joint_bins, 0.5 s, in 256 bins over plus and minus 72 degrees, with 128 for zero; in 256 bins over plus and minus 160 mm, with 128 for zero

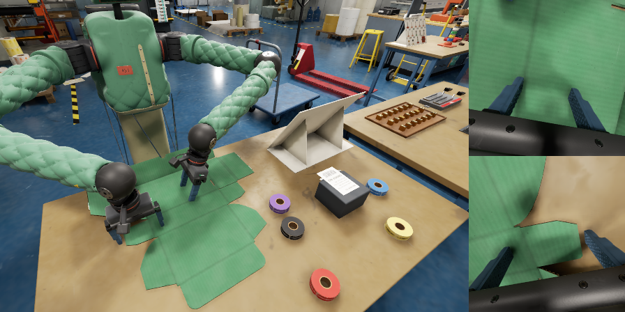R joints 89 35 -97 82 92 -80 48, 907 -177 15, 0 4 -100, -1 -100 -4, 110. L joints 91 31 -100 94 99 -62 -29, 822 -1 17, 1 -34 -94, -100 -3 0, 70. Torso joints 556. Base. Camera 1384 -136 611, -68 39 -62, 49 87 1

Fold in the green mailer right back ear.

128 127 128 128 128 128 129 255 128 128 128 128 128 128 128 162 128 128 128 128
